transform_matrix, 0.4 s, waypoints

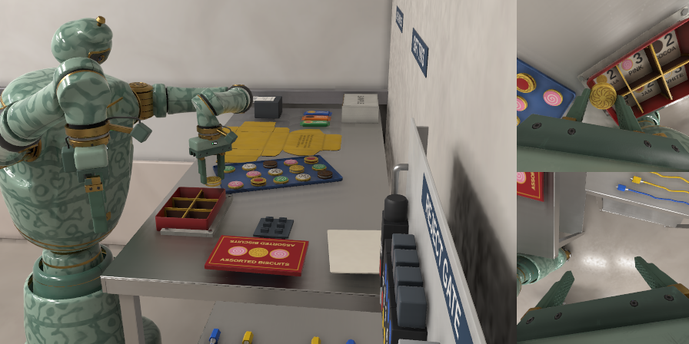R 641 -438 268, 0 1 -100, 71 -70 -1, 110. L 441 165 84, 0 0 -100, -42 -91 0, 46. Base. Camera 1315 -1042 651, -48 80 -35, 86 50 -3
right matrix: 0.701 0.713 0.000 0.641 0.713 -0.701 0.008 -0.438 0.005 -0.005 -1.000 0.268; gripper: 0.110
left matrix: 0.907 -0.420 -0.003 0.441 -0.420 -0.907 0.003 0.165 -0.003 -0.001 -1.000 0.084; gripper: 0.046
base: 0.000 0.000 0.000

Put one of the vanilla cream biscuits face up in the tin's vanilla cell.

right matrix: 0.701 0.713 0.000 0.641 0.713 -0.701 0.008 -0.437 0.006 -0.006 -1.000 0.269
left matrix: 0.907 -0.420 0.001 0.446 -0.420 -0.907 -0.003 0.152 0.002 0.003 -1.000 0.081; gripper: 0.044
